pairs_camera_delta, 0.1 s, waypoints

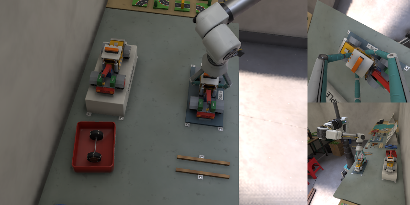R 185 -73 1275, 1 28 96, -14 95 -27, 50, tips 0 -28 196, 32 11 198, -31 11 197. Camera 1016, 3 -61 -79

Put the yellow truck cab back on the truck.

position x=+0 y=+1 z=-4 rotation rx=-0.2 ry=-0.1 rz=+0.0 grip=-14 thumb thumb_x=+0 thumb_y=+31 thumb_z=-10 index index_x=-52 index_y=-23 index_z=-22 middle middle_x=+50 middle_y=-22 middle_z=-22
